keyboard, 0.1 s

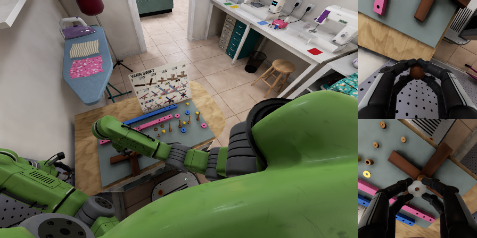R -273 661 207, 1 100 0, -52 1 -85, 17, tips 19 -16 146, 18 16 146, -18 16 146, -18 -17 146. L -510 596 57, 0 100 0, 74 0 -67, 0, tips 19 5 146, 18 -8 145, -18 -13 147, -18 12 146. Base. Camera 789, 0 86 51, 100 0 0

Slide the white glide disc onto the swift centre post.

R> a4 f4 s1 q1 x14
